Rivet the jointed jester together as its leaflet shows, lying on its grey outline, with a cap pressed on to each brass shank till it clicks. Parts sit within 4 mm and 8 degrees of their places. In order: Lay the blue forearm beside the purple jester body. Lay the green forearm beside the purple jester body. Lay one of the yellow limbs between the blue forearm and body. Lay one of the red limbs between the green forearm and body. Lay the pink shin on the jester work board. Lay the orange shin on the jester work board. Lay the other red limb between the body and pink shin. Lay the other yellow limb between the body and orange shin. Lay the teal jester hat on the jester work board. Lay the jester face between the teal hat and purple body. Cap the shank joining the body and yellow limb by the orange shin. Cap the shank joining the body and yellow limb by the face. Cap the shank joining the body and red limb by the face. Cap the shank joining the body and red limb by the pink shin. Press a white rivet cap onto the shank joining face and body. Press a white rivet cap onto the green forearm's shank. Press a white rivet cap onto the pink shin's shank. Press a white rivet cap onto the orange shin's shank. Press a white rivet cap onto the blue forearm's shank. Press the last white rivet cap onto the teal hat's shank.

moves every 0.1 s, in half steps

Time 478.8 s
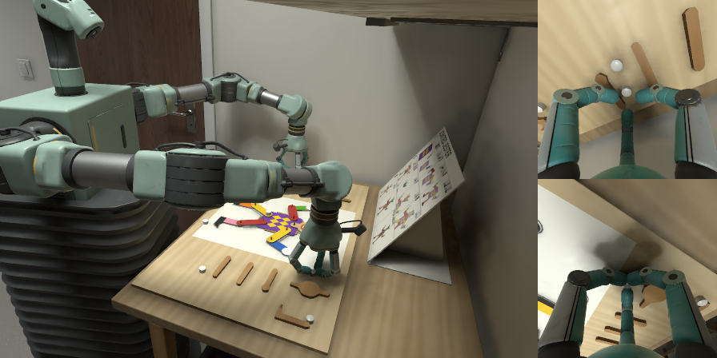C526 R532632402500600500464500407009t500492633i507504633m482510632e473556366 L527628532500600500407500536026t500521632i518489632m482489632e463558561

hold
hold
hold
hold
L498494496
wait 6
R497498499t500502499i498499498m503498498
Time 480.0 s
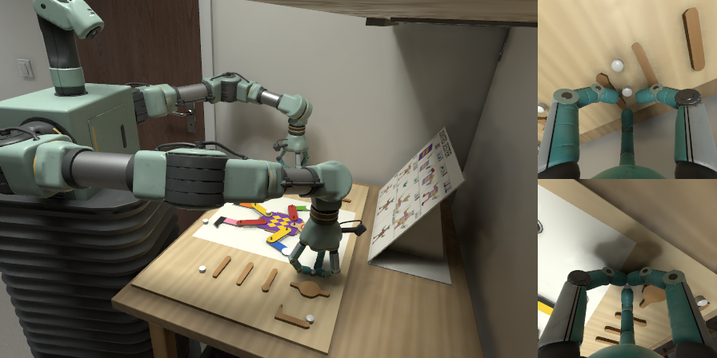C526 R532632402500600500464500407009t500492633i507504633m482510632e473556366 L527627531500600500407500536026t500521632i518489632m482489632e463557561

R497500499t500501500i499500500m501500500
Rt500498500i501501500m499501500
Rt500497500i503502500m497502500
Rt500495500i504502500m496502500
Rt500492500i508505500m495502500
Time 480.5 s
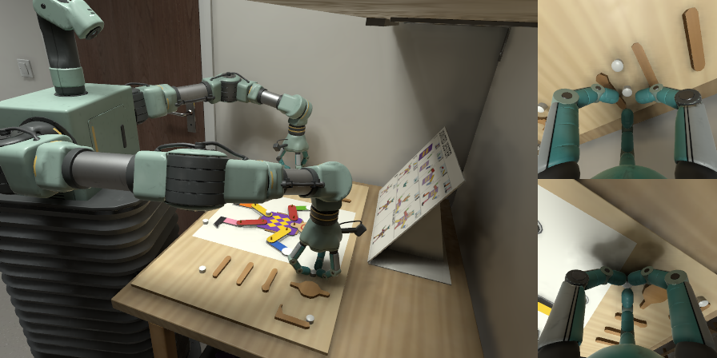C526 R532632402500600500464500407014t500489633i509505633m480512632e473556366 L527627531500600500407500536026t500521632i518489632m482489632e463557561

R496500497m498501500
R496502497m502499500
Rm504498500
Rm506497500
hold
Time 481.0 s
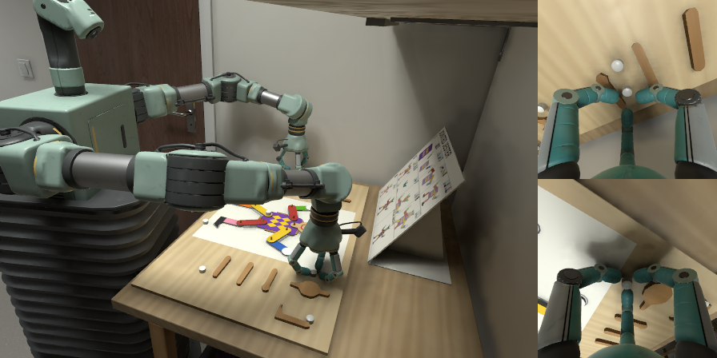C526 R532633402500600500464500407023t500482633i516509633m481511632e473556366 L527627531500600500407500536026t500521632i518489632m482489632e463557561

Rm503498500
hold
hold
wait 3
R496498497
hold
